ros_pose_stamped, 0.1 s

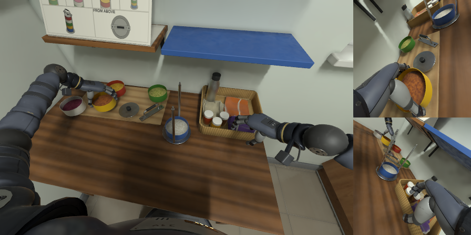R 427 -196 148, 18 17 -97, 72 65 24, 59, tips 15 10 125, 24 84 126, 7 84 126, -10 40 66, -21 39 60. L 578 459 77, 0 1 -100, -59 81 0, 96, tips 16 14 121, 21 -108 122, 4 -106 125, -13 -104 121, -28 -102 104. Base. Head 8 52. Camera 125 11 597, 61 9 -79, 14 -99 0
right_pose: {position: {x: 0.4268, y: -0.1957, z: 0.1477}, orientation: {x: 0.403, y: 0.907, z: 0.112, w: 0.047}}
right_gripper: {position: 0.0592}
right_thumb: {thumb_x: 0.0147, thumb_y: 0.0097, thumb_z: 0.1249}
right_index: {index_x: 0.0239, index_y: 0.0837, index_z: 0.1258}
right_middle: {middle_x: 0.0067, middle_y: 0.0839, middle_z: 0.1256}
right_ring: {ring_x: -0.0097, ring_y: 0.0404, ring_z: 0.0664}
right_little: {little_x: -0.0209, little_y: 0.0391, little_z: 0.0596}
left_pose: {position: {x: 0.5779, y: 0.4590, z: 0.0772}, orientation: {x: -0.311, y: 0.951, z: 0.003, w: 0.001}}
left_gripper: {position: 0.0960}
left_thumb: {thumb_x: 0.0158, thumb_y: 0.0140, thumb_z: 0.1210}
left_index: {index_x: 0.0209, index_y: -0.1079, index_z: 0.1221}
left_middle: {middle_x: 0.0036, middle_y: -0.1063, middle_z: 0.1254}
left_ring: {ring_x: -0.0127, ring_y: -0.1037, ring_z: 0.1213}
left_little: {little_x: -0.0281, little_y: -0.1020, little_z: 0.1035}
base: {forward: 0.0000, left: 0.0000, turn_left: 0.000}
head: {pan: 0.140, tilt: 0.908}

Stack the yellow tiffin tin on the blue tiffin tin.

right_pose: {position: {x: 0.4268, y: -0.1958, z: 0.1476}, orientation: {x: 0.403, y: 0.907, z: 0.112, w: 0.047}}
right_thumb: {thumb_x: 0.0148, thumb_y: 0.0097, thumb_z: 0.1249}
right_index: {index_x: 0.0239, index_y: 0.0838, index_z: 0.1257}
right_middle: {middle_x: 0.0066, middle_y: 0.0838, middle_z: 0.1256}
right_ring: {ring_x: -0.0098, ring_y: 0.0402, ring_z: 0.0666}
right_little: {little_x: -0.0213, little_y: 0.0396, little_z: 0.0587}
left_pose: {position: {x: 0.5685, y: 0.4404, z: 0.0921}, orientation: {x: -0.290, y: 0.957, z: -0.002, w: 0.000}}
left_gripper: {position: 0.0910}
left_thumb: {thumb_x: 0.0118, thumb_y: -0.0030, thumb_z: 0.1240}
left_index: {index_x: 0.0202, index_y: -0.0944, index_z: 0.1258}
left_middle: {middle_x: 0.0038, middle_y: -0.0905, middle_z: 0.1265}
left_ring: {ring_x: -0.0123, ring_y: -0.0995, ring_z: 0.1220}
left_little: {little_x: -0.0281, little_y: -0.1023, little_z: 0.1039}
head: {pan: 0.142, tilt: 0.908}
